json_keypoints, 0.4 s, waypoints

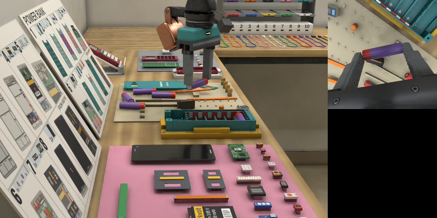R 738 -285 924, 0 0 -100, 48 88 0, 64. Camera 605 818 1208, 18 -93 -31, -98 -19 1
{"arm": {"points": [737.9, -285.3, 1043.6, 717.9, -322.3, 923.7, 758.0, -248.7, 923.6]}}

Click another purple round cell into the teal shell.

{"arm": {"points": [656.7, -222.1, 1017.5, 663.1, -257.8, 897.3, 650.9, -185.0, 897.7]}}
